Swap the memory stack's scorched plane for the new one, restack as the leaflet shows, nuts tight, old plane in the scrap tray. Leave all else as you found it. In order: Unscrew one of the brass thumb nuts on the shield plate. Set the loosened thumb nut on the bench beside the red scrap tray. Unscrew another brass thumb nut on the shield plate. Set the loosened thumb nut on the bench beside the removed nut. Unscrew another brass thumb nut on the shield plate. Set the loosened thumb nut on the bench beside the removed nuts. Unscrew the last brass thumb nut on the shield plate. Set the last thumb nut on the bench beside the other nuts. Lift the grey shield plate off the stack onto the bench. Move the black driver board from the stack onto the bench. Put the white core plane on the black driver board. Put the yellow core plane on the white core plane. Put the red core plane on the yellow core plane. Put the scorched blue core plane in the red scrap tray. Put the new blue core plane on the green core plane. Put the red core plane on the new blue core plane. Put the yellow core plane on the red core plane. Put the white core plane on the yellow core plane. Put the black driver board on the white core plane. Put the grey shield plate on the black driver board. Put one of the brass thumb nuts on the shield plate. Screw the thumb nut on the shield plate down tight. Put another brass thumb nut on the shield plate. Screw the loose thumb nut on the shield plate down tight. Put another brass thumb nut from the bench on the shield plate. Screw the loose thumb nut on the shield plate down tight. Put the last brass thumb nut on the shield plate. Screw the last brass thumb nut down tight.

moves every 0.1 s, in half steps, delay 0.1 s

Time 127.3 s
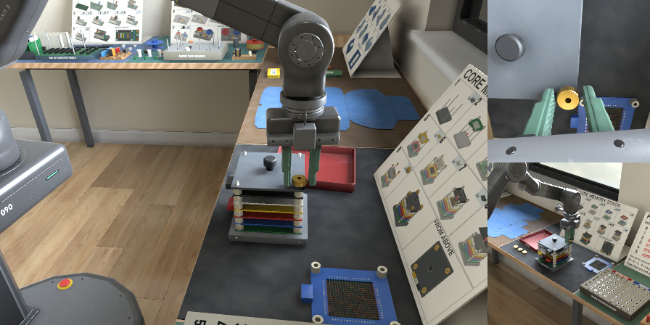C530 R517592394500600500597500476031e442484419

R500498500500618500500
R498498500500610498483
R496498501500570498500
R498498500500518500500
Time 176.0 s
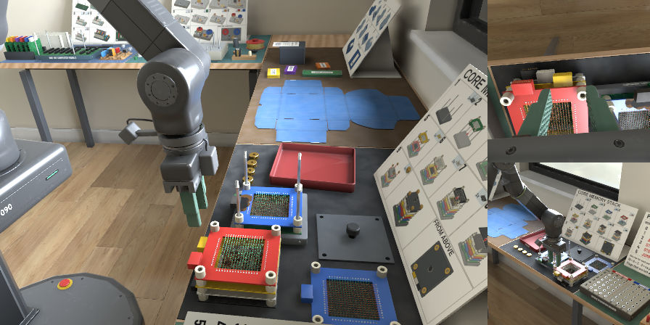C530 R475599391509600499513500599038e422465416

R542472598498500490500
R547476589500500490500
R538480566
R526486542501500496500
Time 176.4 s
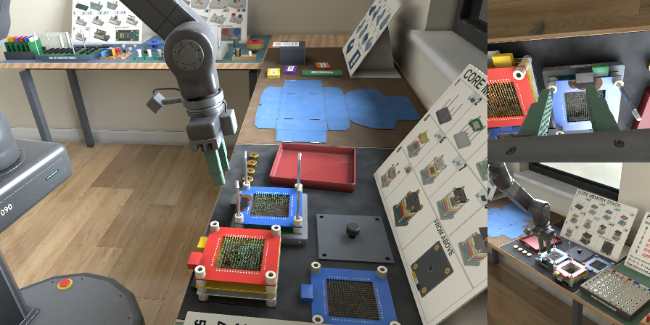C530 R485594409515599498513500599038e421464427

R512494520
hold
R500498498
hold
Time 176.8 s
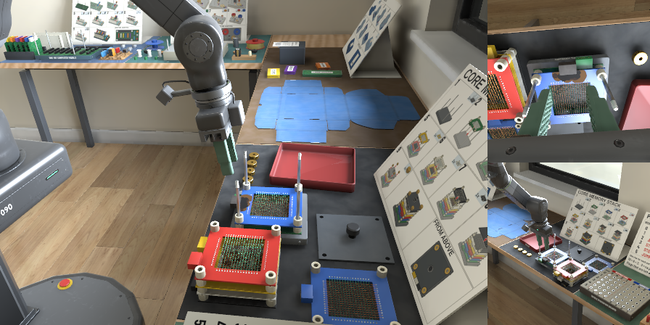C530 R487593412516599498513500599038e421464429

hold
hold
R498518500
R498540500
R498568500
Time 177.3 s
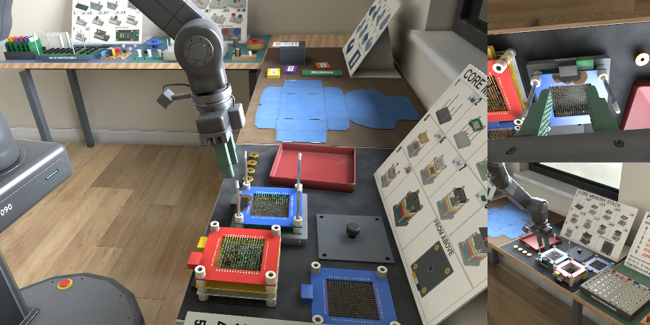C530 R487596412516599498513500599038e422464429

R496586499
R496574499
R498548500
R498520500
